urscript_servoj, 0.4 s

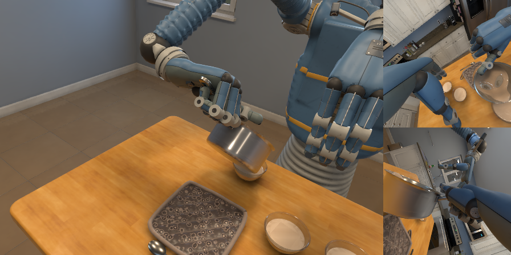R joints 120 7 -13 67 -94 85 12, 852 -189 254, 54 55 -64, -32 84 44, 0, tips 109 151 126, 40 74 98, 9 72 90, -22 67 79. L joints 138 11 51 97 97 52 -99, 713 -2 302, 0 0 -100, -100 0 0, 154, tips 26 17 196, 37 -167 198, 7 -168 200, -22 -169 194. Torso joints 335. Camera 1306 8 609, -71 -44 -55, -57 82 9
servoj([2.0982, 0.1228, -0.2303, 1.1715, -1.6390, 1.4841, 0.2181]) # right
rq_move(255) # right
set_thumb([0.109, 0.151, 0.126]) # right
set_index([0.040, 0.074, 0.098]) # right
set_middle([0.009, 0.072, 0.090]) # right
set_ring([-0.022, 0.067, 0.079]) # right
servoj([2.4024, 0.1842, 0.8869, 1.6972, 1.6926, 0.9097, -1.7324]) # left
rq_move(0) # left
set_thumb([0.026, 0.017, 0.196]) # left
set_index([0.037, -0.167, 0.198]) # left
set_middle([0.007, -0.168, 0.200]) # left
set_ring([-0.022, -0.169, 0.194]) # left
set_torso([0.335])

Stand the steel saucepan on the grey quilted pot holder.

servoj([1.9794, 0.1434, -0.2584, 0.9943, -1.5924, 1.3947, 0.6113]) # right
set_thumb([0.106, 0.153, 0.127]) # right
set_index([0.041, 0.075, 0.095]) # right
set_middle([0.009, 0.074, 0.088]) # right
set_ring([-0.022, 0.068, 0.077]) # right
servoj([2.4013, 0.1841, 0.8876, 1.6956, 1.6950, 0.9107, -1.7353]) # left
